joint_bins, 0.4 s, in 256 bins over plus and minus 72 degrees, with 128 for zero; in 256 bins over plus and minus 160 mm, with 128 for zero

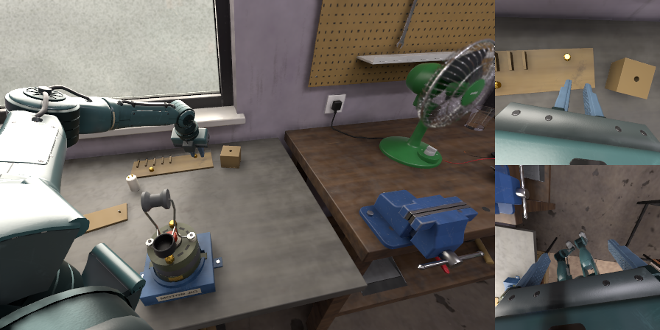R joints 108 65 -84 122 -71 105 -98, 351 -261 284, 1 0 -100, -37 -93 0, 110. L joints 96 66 -119 69 85 -49 -140, 549 563 71, 35 20 -91, 51 -86 1, 23. Torso joints 434. Base. Camera 101 48 525, 66 44 -61, 55 -83 0

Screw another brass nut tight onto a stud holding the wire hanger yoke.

128 128 128 128 128 128 128 255 112 110 136 85 146 129 112 54 128 128 128 128
